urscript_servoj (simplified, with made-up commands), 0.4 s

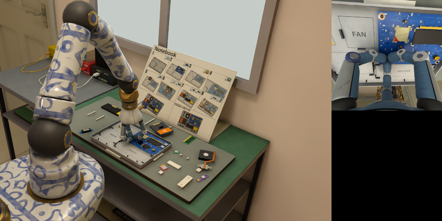R joints -26 32 -18 120 12 28 118, 457 65 32, 4 -5 -100, -46 -89 3, 5, tips 0 -10 132, 10 5 132, -8 6 133. Torso joints 519. Base. Camera -360 -677 812, 70 50 -50, 61 -79 7
servoj([-0.4596, 0.5651, -0.3066, 2.0898, 0.2155, 0.4880, 2.0608])
rq_move(246)
set_thumb([0.000, -0.010, 0.132])
set_index([0.010, 0.005, 0.132])
set_middle([-0.008, 0.006, 0.133])
set_torso([0.519])
set_base([0.000, 0.000, 0.0000])

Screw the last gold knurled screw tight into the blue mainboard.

servoj([-0.6387, 0.6015, -0.5176, 2.0977, 0.4548, 0.5148, 2.6623])
rq_move(234)
set_thumb([0.000, 0.008, 0.117])
set_index([-0.015, -0.006, 0.107])
set_middle([0.015, -0.009, 0.107])
set_base([0.000, 0.000, -0.0001])
